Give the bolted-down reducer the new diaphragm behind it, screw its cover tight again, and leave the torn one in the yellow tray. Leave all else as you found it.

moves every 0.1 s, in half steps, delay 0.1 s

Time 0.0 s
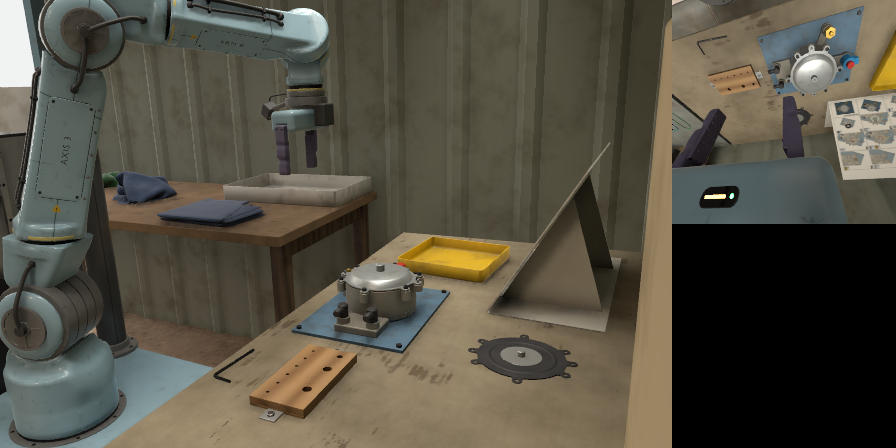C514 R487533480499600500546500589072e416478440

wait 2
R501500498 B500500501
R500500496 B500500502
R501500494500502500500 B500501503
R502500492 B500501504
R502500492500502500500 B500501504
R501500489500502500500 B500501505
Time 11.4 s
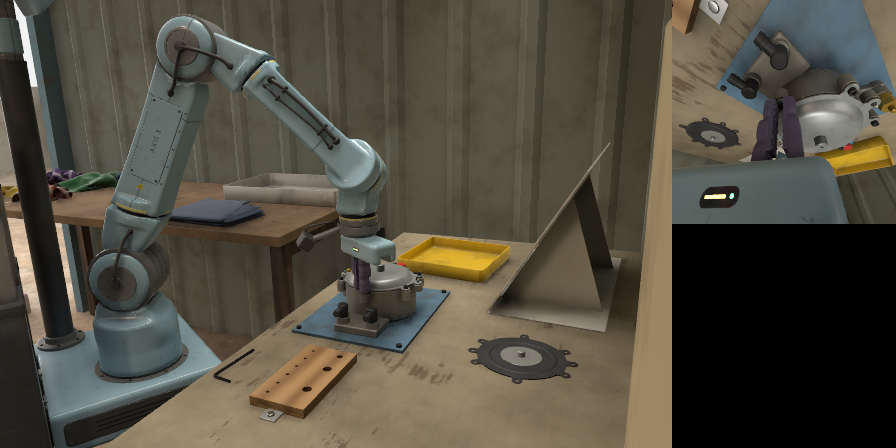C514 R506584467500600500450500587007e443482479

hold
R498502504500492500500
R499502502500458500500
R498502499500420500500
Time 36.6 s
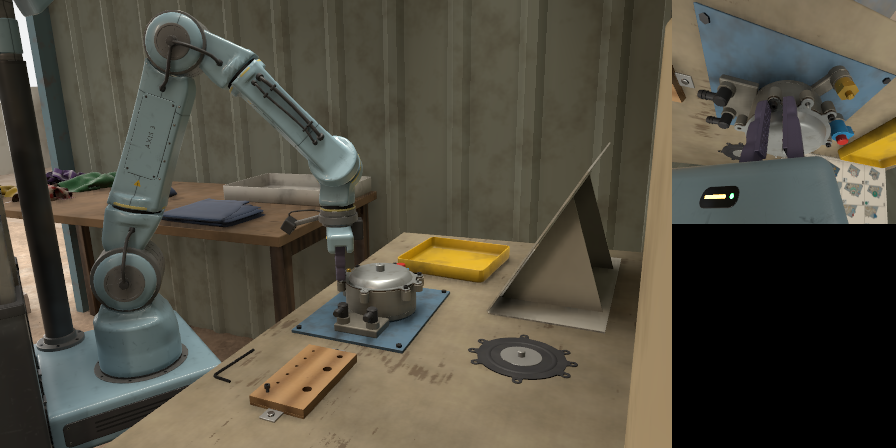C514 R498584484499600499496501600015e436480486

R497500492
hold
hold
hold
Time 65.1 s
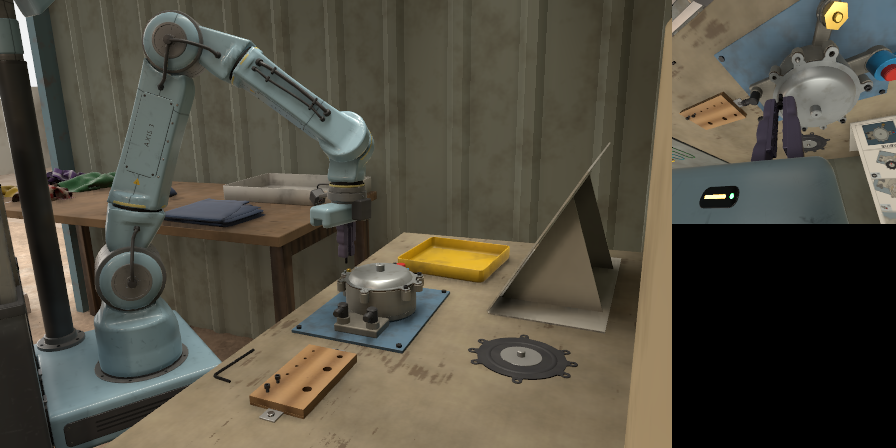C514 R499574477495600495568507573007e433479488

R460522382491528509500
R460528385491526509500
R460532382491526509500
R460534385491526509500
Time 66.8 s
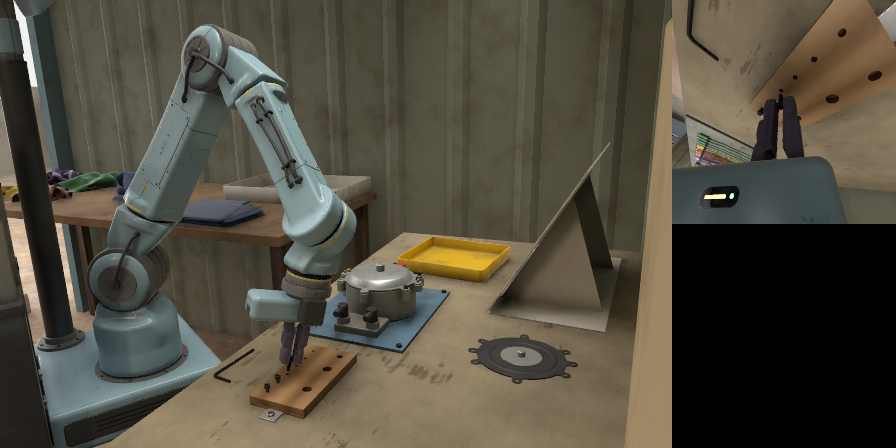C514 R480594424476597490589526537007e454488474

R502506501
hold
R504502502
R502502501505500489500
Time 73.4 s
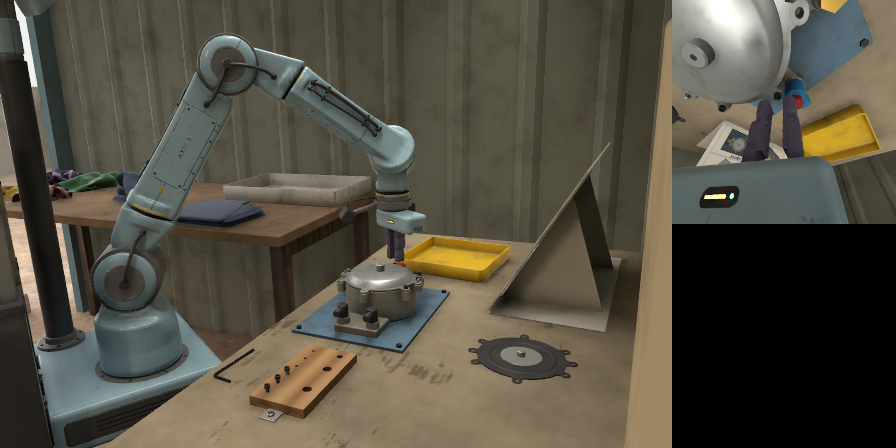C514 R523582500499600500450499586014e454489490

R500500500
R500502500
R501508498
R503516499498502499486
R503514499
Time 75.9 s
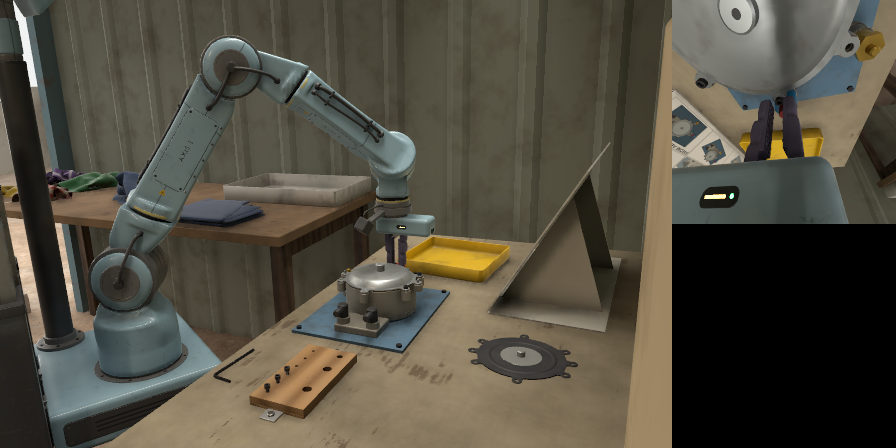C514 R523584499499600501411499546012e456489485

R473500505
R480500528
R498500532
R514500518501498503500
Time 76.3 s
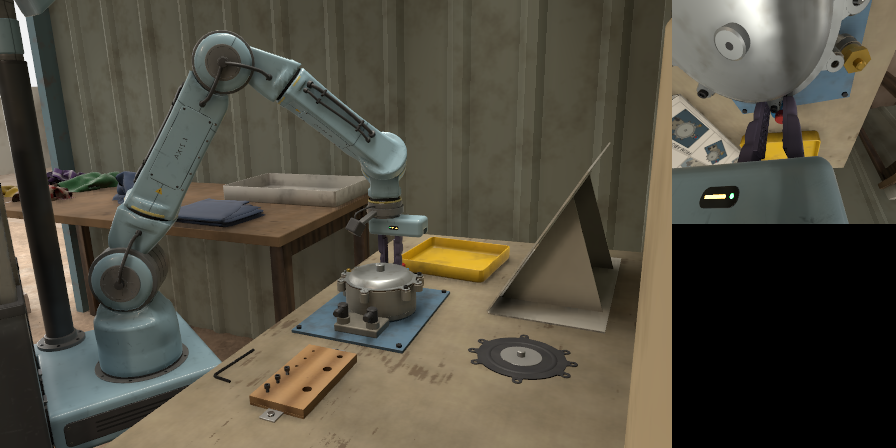C514 R520584499501600499412501547016e453487486

R523500494
R516500477
R499500470
R485500480
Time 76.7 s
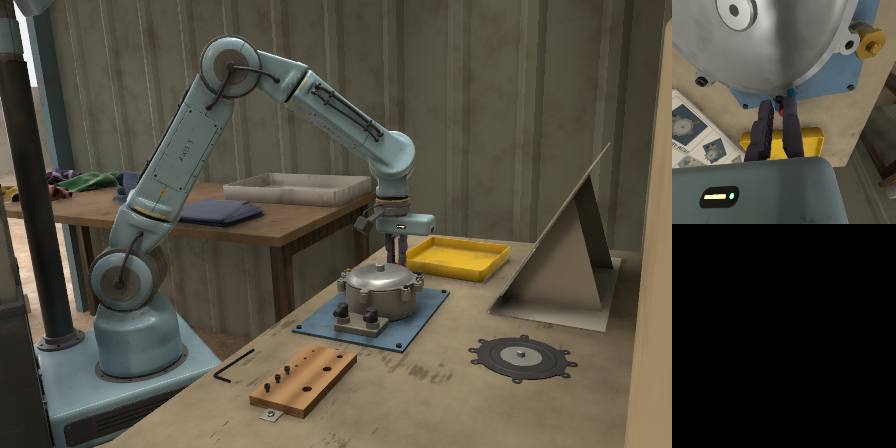C514 R523584500499600500411499546012e456489486

R473500505
R480500528
R498500532
R514500518
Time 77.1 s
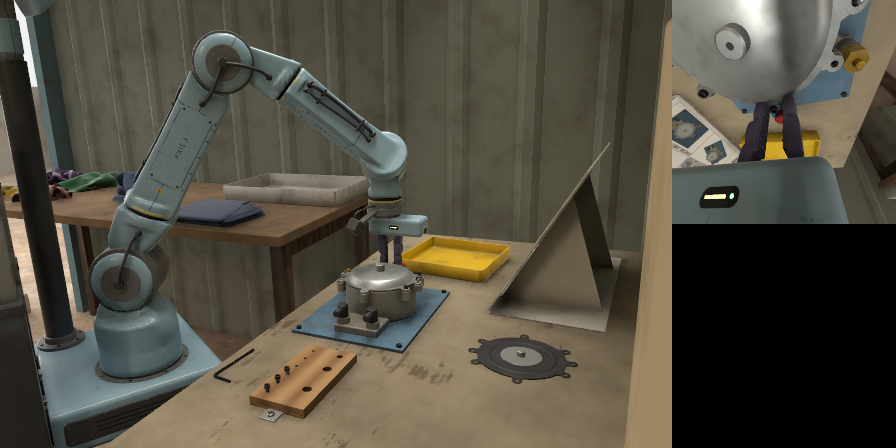C514 R520584499501600500412501547017e453488486

R524500496
R516500477
R500502469
R483502480
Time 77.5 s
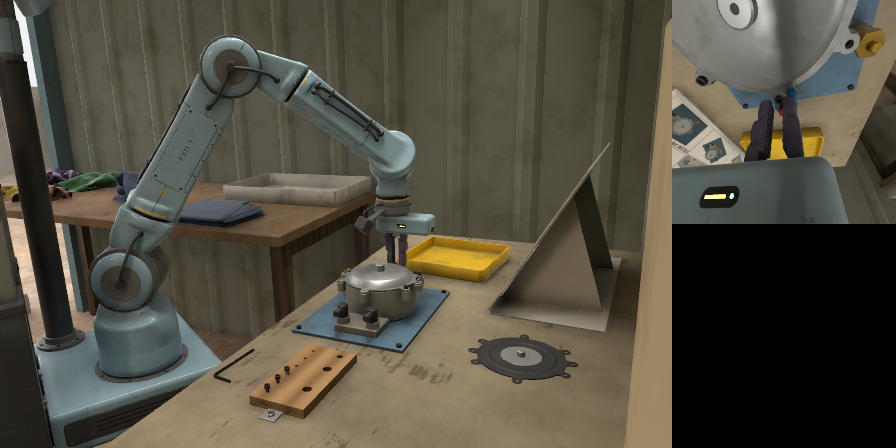C514 R523584500499600500411499546012e456489486

R473500505
R480500528
R498500532
R515500520
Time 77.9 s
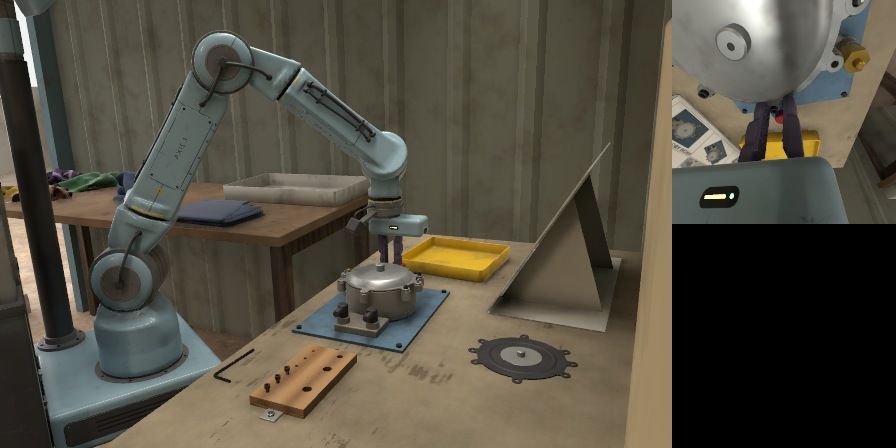C514 R520584499501600499412501547016e453488486

R524500496
R516500477
R500500469
R485500480
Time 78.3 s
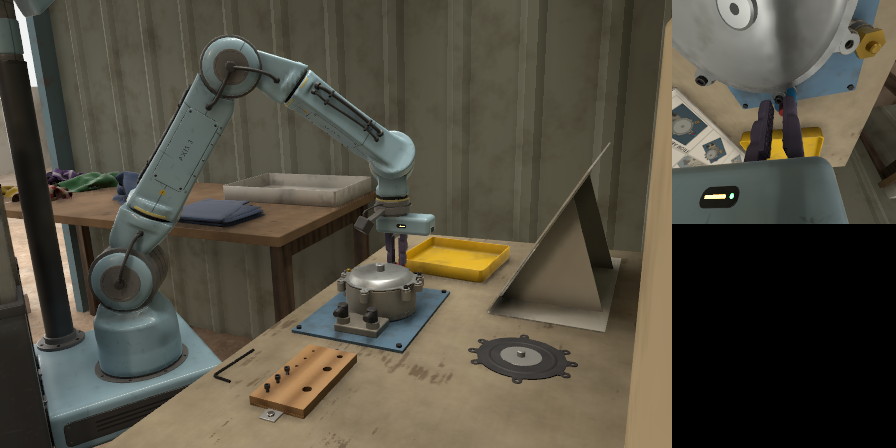C514 R523584500499600500411499546012e456489486

R473500505
R480500528
R497500534
R507500521
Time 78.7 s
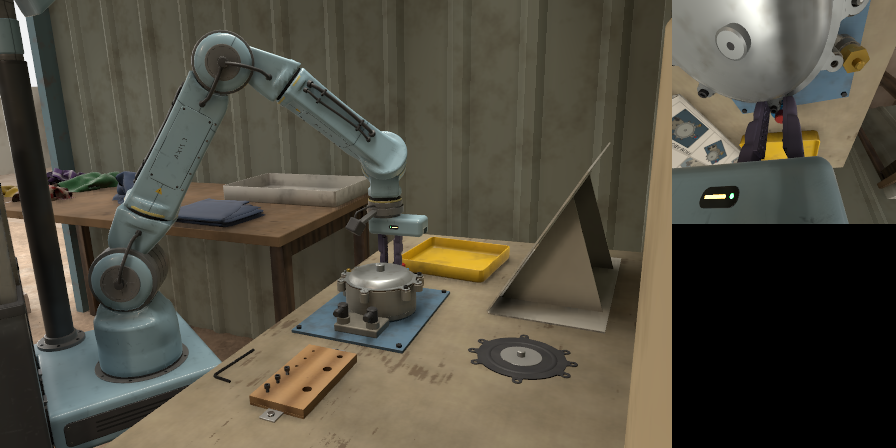C514 R520584499501600500412501547017e453487486

R510500503
R507500495
hold
hold
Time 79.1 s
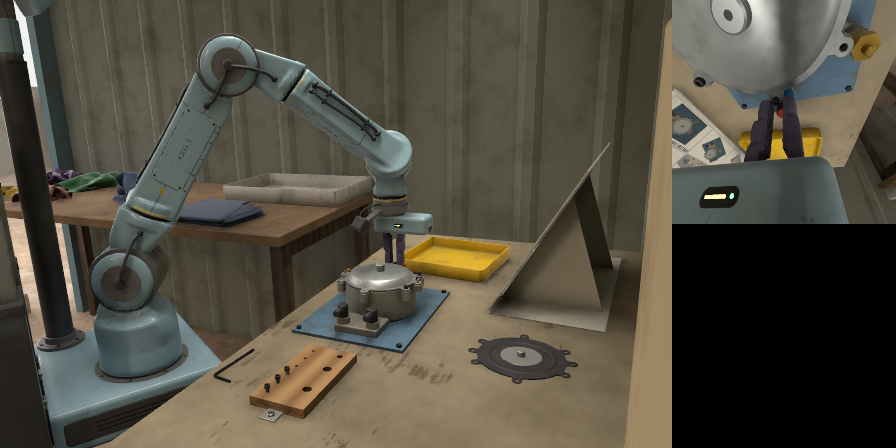C514 R522584500500600500411501546012e455489486

hold
R509500495
R514500489
R505502480
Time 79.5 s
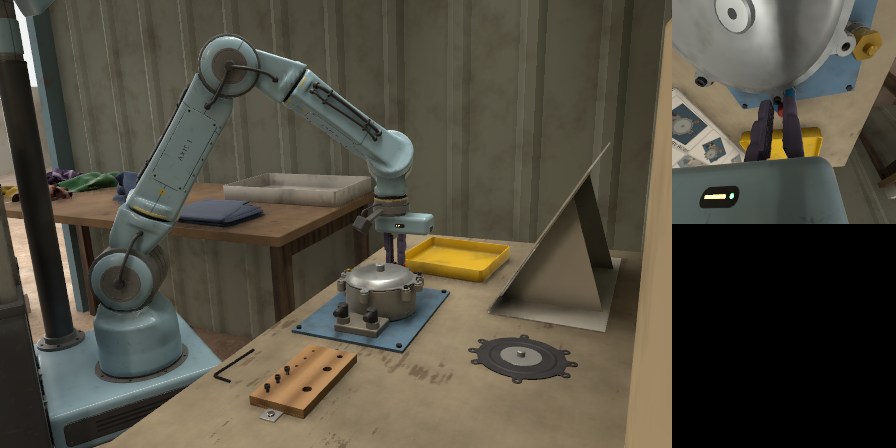C514 R523584500500600500411500546012e456489486

R498502472
R483502485
R473500509
R481500531
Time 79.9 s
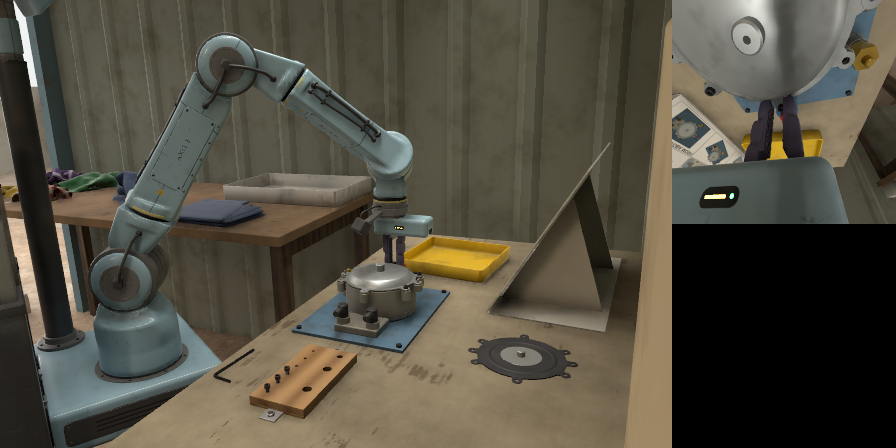C514 R521584497500600500411500546012e454488485

R502500532
R517500515
R522500491
R513500473
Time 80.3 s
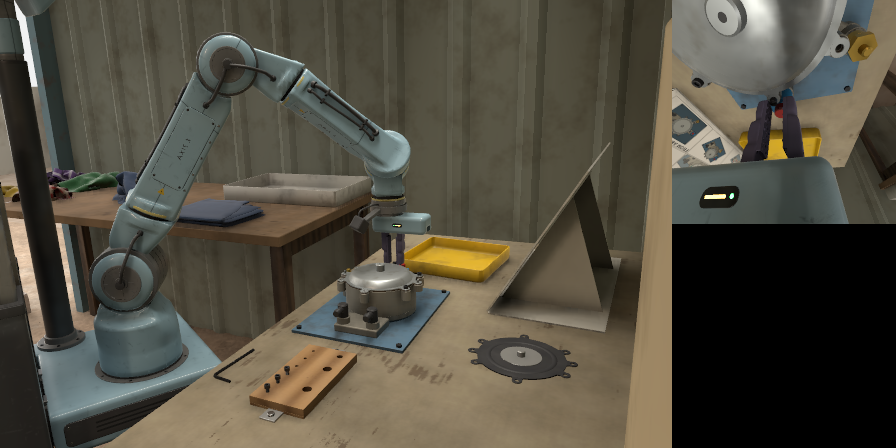C514 R522584501501600499411501546013e455489487

R496502471
R482502487
R472500511
R483500530
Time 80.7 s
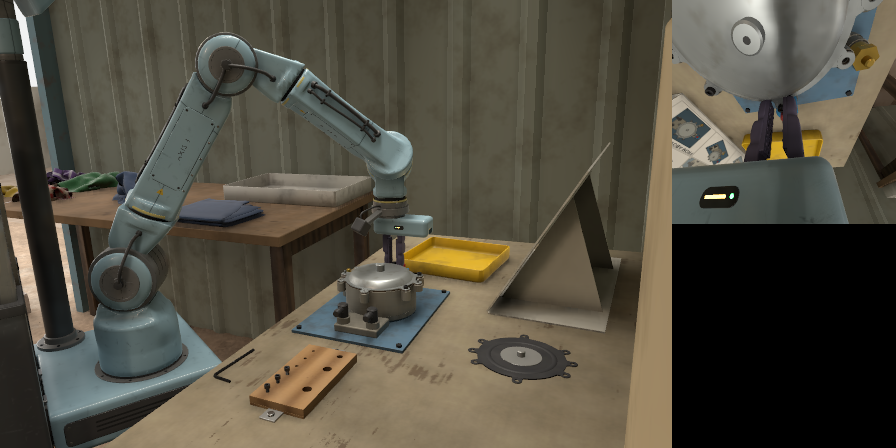C514 R521584497500600500411500546012e454488485

R503500530
R517500515
R524500492
R512500475
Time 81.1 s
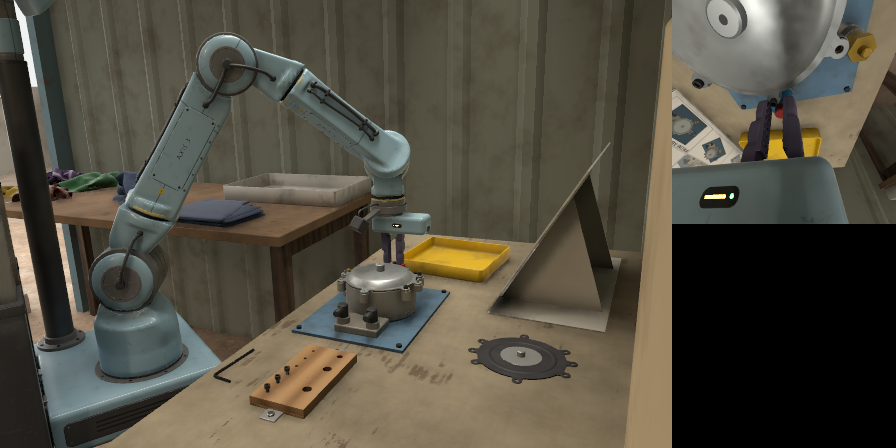C514 R522584501501600499411501546013e455489487

R497500470
R483502485
R472502511
R482500531
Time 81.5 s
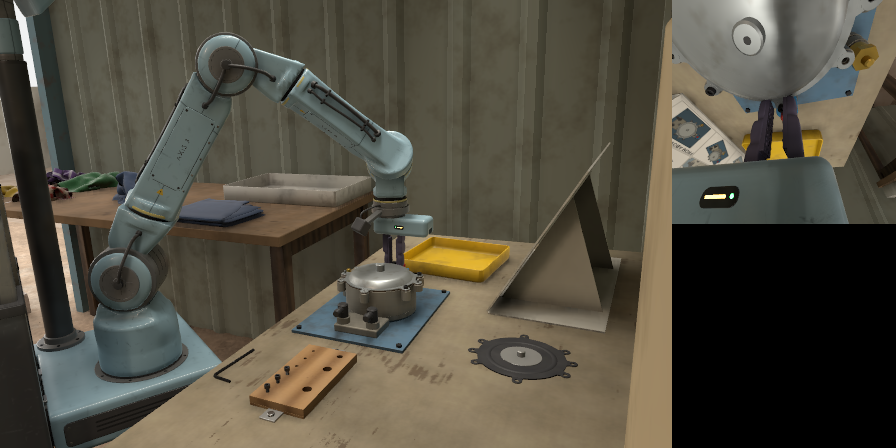C514 R521584497500600500411500546012e454488485

R502500532
R517502515
R524500492
R513500473
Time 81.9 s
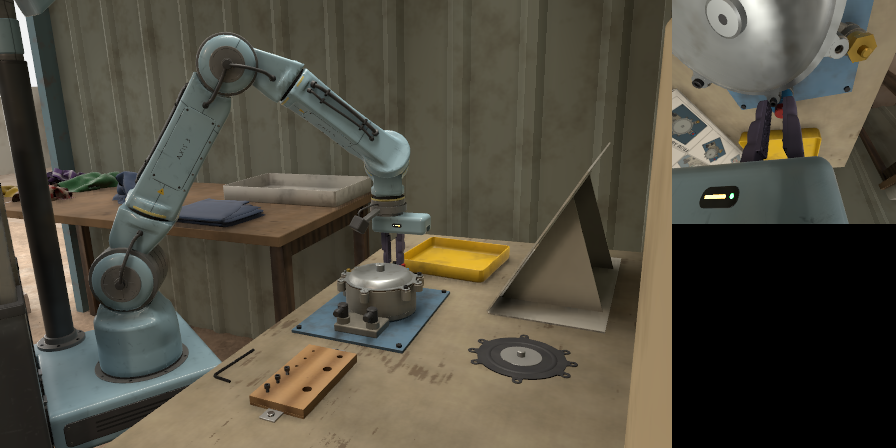C514 R522584501501600499411501546013e455489487

R497500470
R483500485
R472500511
R482500531
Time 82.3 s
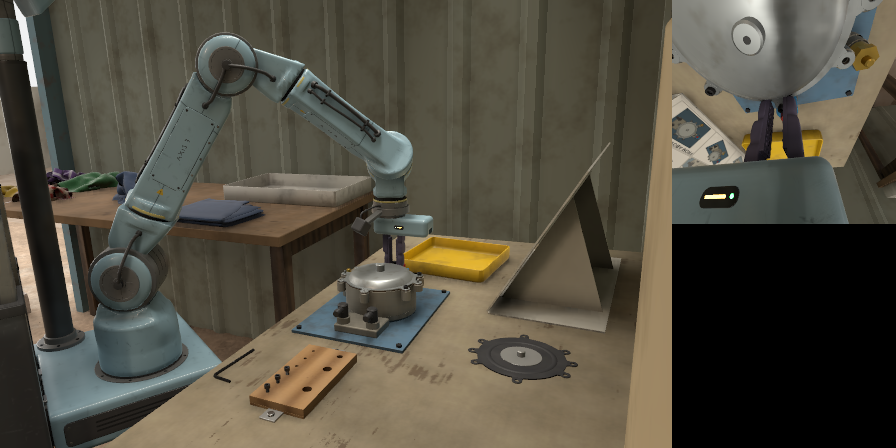C514 R521584497500600500411500546012e454488485

R502500532
R517502515
R524502492
R514500485
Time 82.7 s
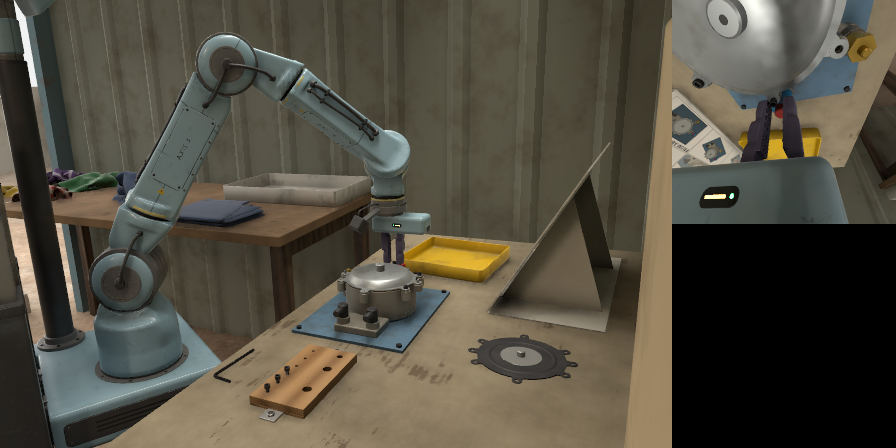C514 R522584501501600499411501546013e455488487

R500500487500500500488
R496500489
R498500495
R498500499
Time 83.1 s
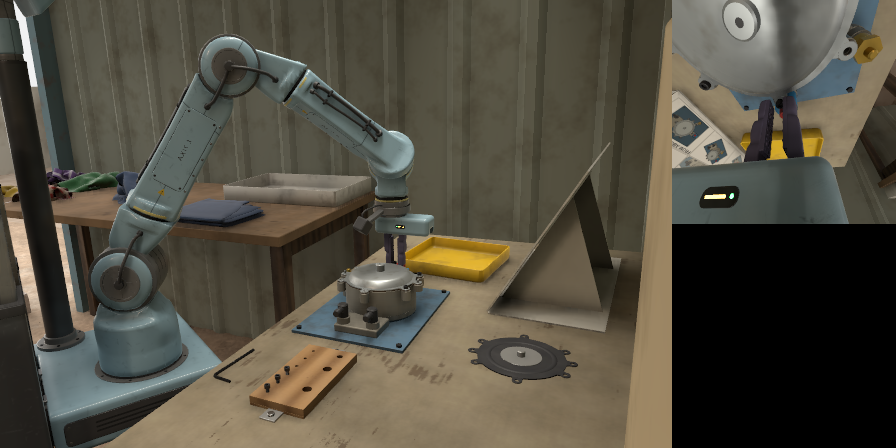C514 R523584499500600500411500546012e455489486

R500500500500492500500
R501496498500452500500
R499494497500420500500
R499492497500442500500
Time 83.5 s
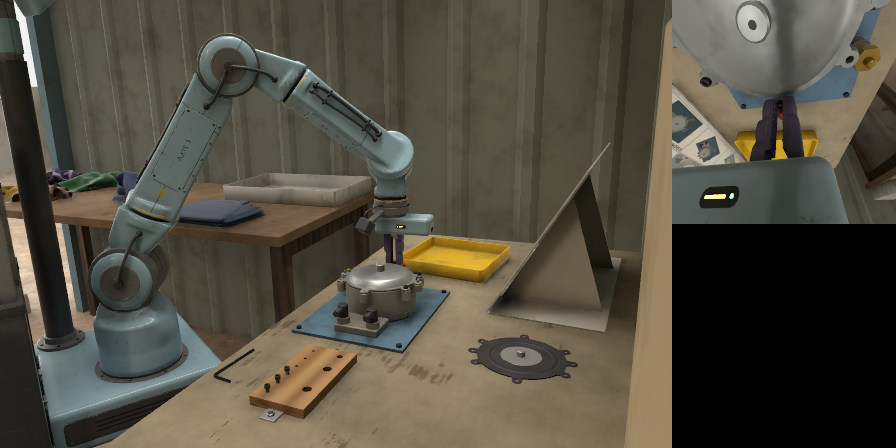C514 R522584499500600500405500531008e455489485

R498492499500478500500
hold
hold
R495466496500504500500
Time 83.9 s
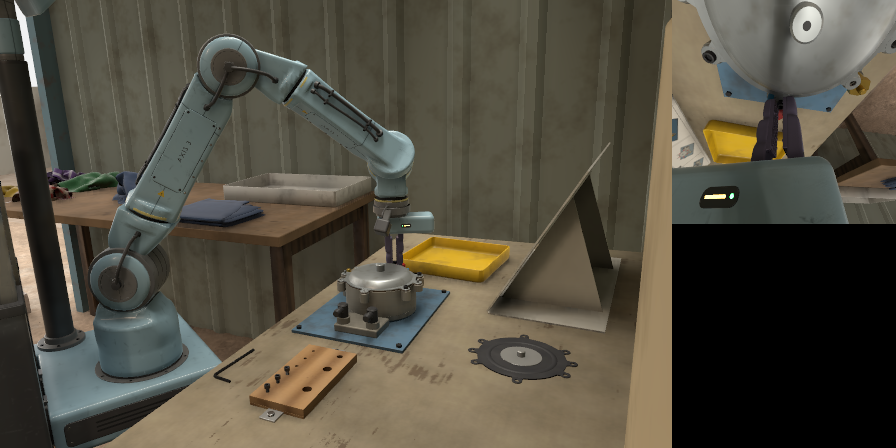C514 R522584498500600500400500505007e455489483

R491442487500508500500
R471432455501520503500
R451454423501534507500
R464488438501528507500
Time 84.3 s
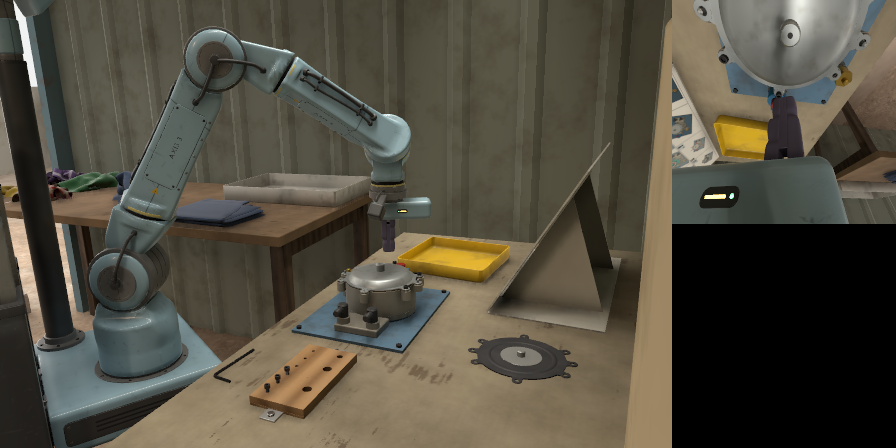C514 R519575494499600500401499512000e449485481

R484498474
hold
R500502500
hold
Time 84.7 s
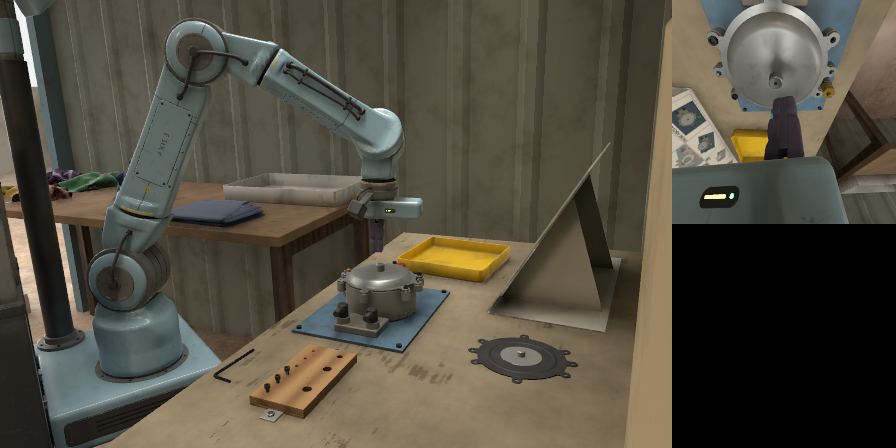C514 R515573486496600501403496524000e445483479

R504496506500504500512
R511490519501510498500
R521500539499518497500
R533526561498530495500
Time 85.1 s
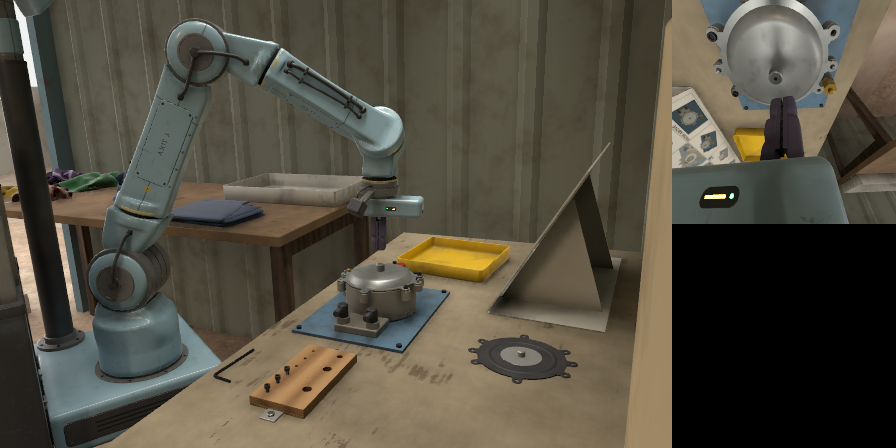C514 R516572488497600501404496527005e445483479

R533542561498530495500
R520544536499518497500
R508532515499508497500
R502514505
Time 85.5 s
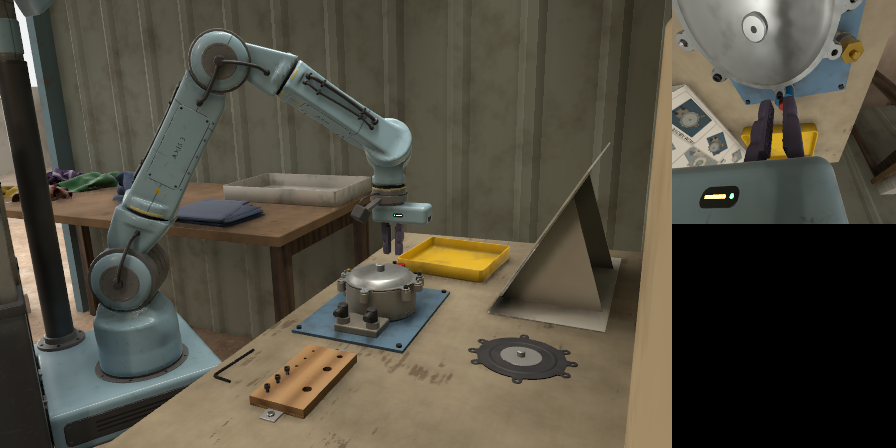C514 R522579498499600500410499545012e453487485

hold
hold
R500502500
R501506503
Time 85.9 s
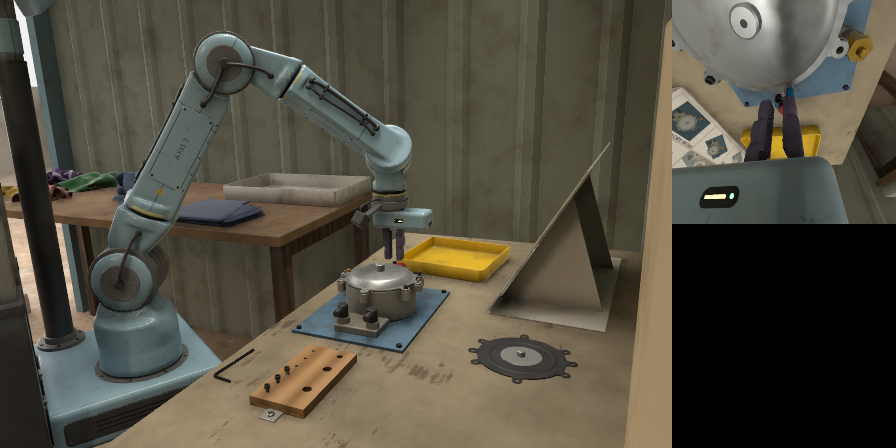C514 R522581499500600500411500545012e453488485

R503510504
R504512506502500501500
R503510504
R504506502500500500500
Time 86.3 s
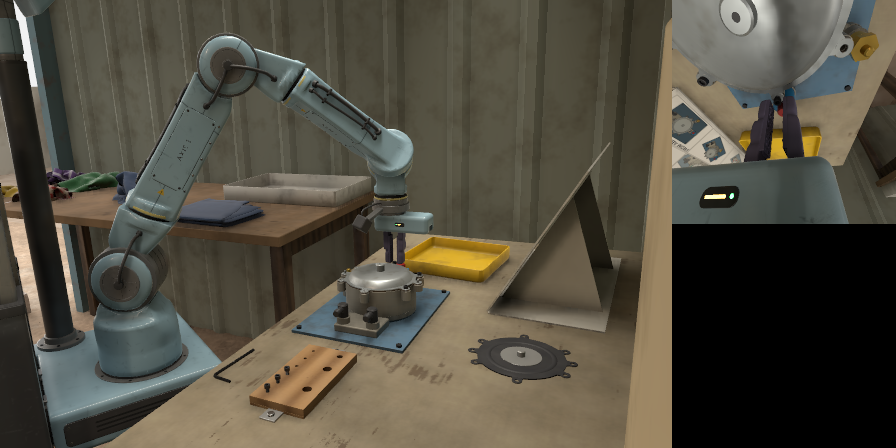C514 R523584500500600501411499545012e455489485

R508504497
R513502491
R506502478
R498500472
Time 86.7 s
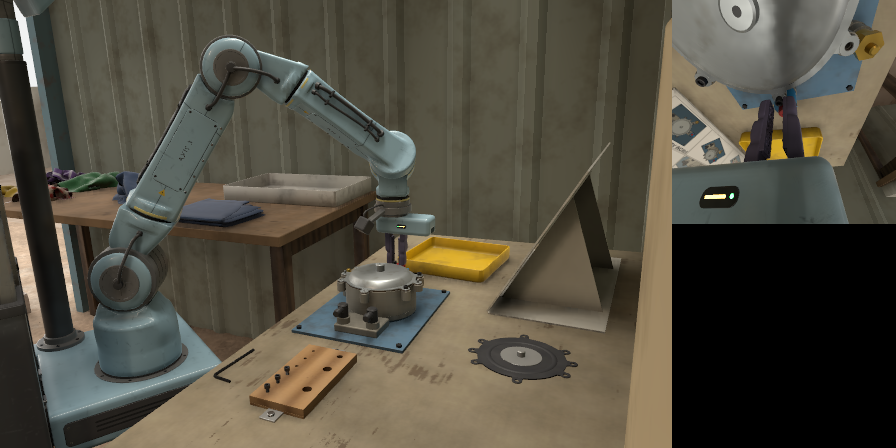C514 R523584500499600501411499545012e456489485

R483500485
R473500509
R481500531
R500500531
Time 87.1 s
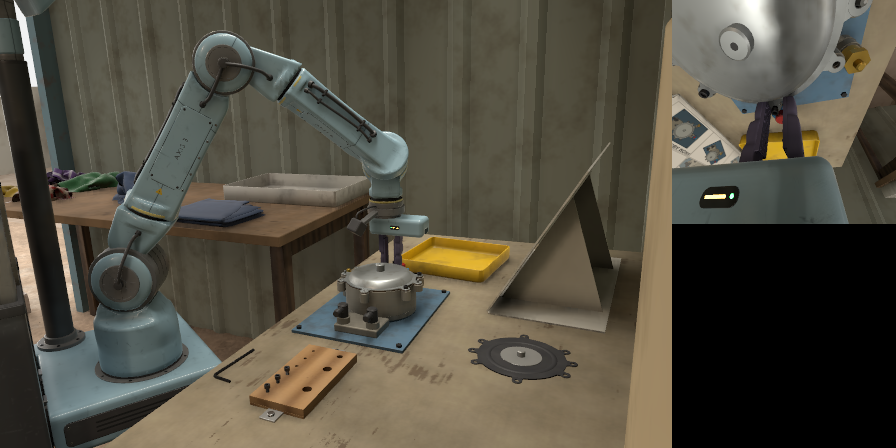C514 R520584499500600500411500546017e453488485

R518500513
R524500492
R513500473
R497500470
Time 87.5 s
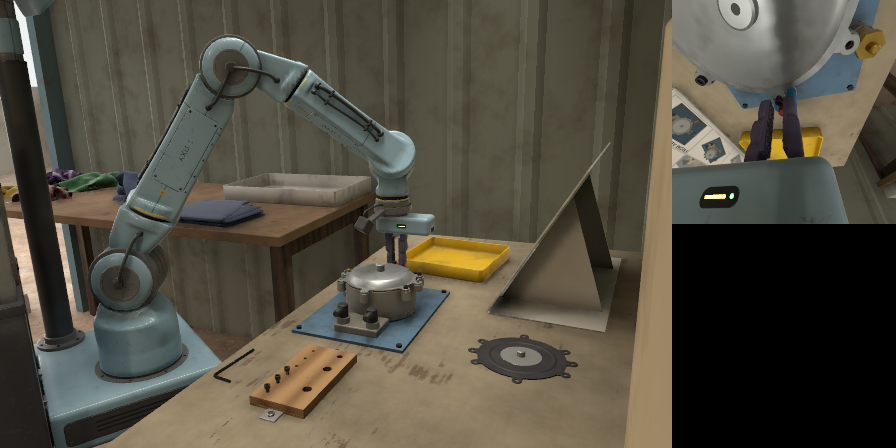C514 R523584500499600501411499545012e456489485

R483500485
R473500509
R481500531
R501500530
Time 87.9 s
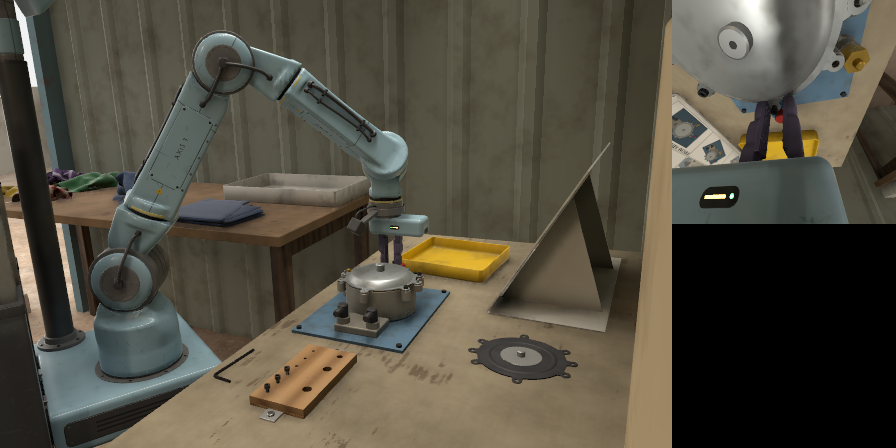C514 R520584499501600500411501546017e453487485

R518500513
R524500492
R513500482
R499500488500500500488
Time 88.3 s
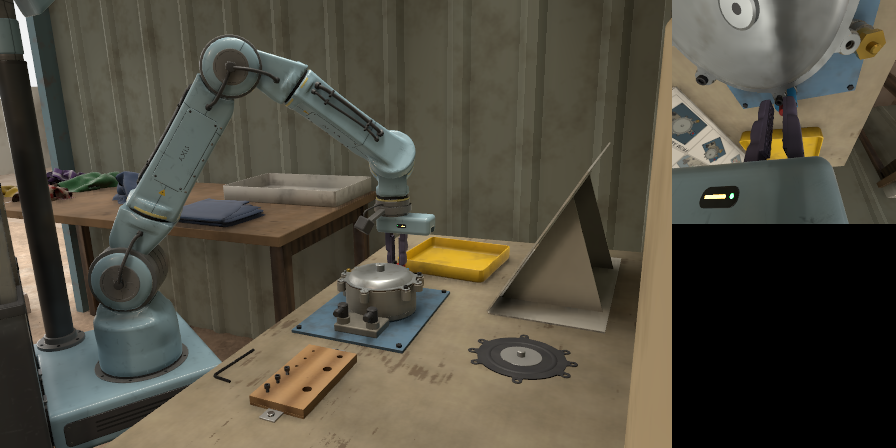C514 R523584500499600500411499545012e456489486

R495500491
R497500496
hold
R499500497500492500500
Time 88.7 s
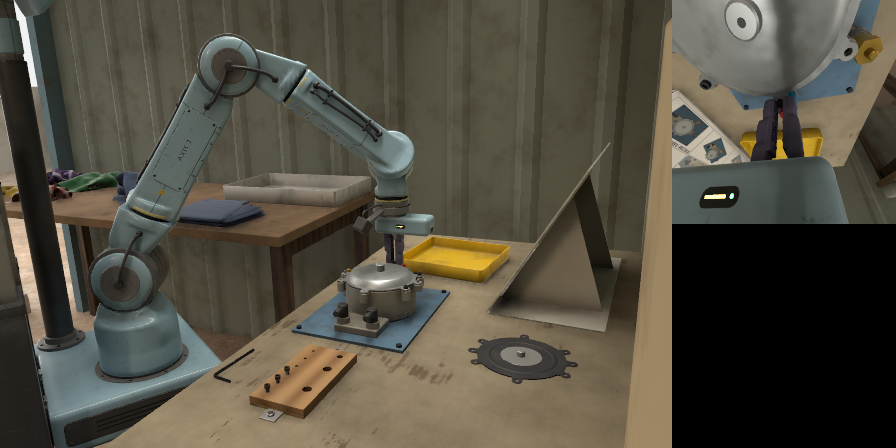C514 R523584499500600500411500545007e455489485

R497498496500454500500
R498494495500420500500
R498494495500440500500
R497494496500478500500
